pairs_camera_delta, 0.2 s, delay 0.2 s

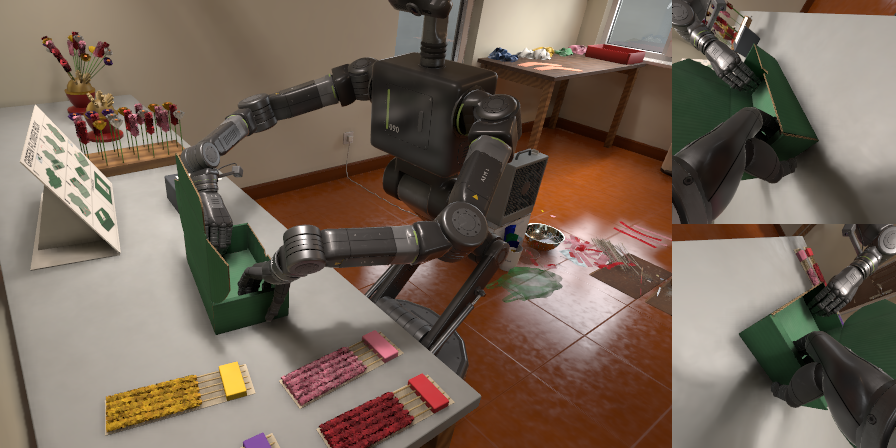R -301 59 1172, -26 90 34, 66 43 -62, 26, tips 15 25 124, 20 67 125, 4 66 125, -12 66 121, -27 69 109. L -146 176 987, -26 90 35, 50 43 -75, 26, tips 15 -25 124, 22 -66 125, 4 -66 125, -13 -67 122, -28 -70 109. Base. Camera 1439, 6 -87 -50

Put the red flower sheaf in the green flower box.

R: position x=+5 y=-8 z=+0 rotation rx=-0.8 ry=+3.3 rz=+1.5 grip=+7 thumb thumb_x=+0 thumb_y=-3 thumb_z=+0 index index_x=+0 index_y=+4 index_z=+0 middle middle_x=+0 middle_y=+5 middle_z=+0 ring ring_x=-1 ring_y=+6 ring_z=+0 little little_x=+0 little_y=+5 little_z=+0 | L: position x=+6 y=-8 z=+0 rotation rx=+1.2 ry=-3.8 rz=-1.2 grip=+8 thumb thumb_x=+0 thumb_y=+3 thumb_z=+0 index index_x=-1 index_y=-4 index_z=+0 middle middle_x=+0 middle_y=-4 middle_z=+0 ring ring_x=+0 ring_y=-5 ring_z=+0 little little_x=+0 little_y=-4 little_z=+0 | base forward=+0 left=+0 turn_left=+0.0
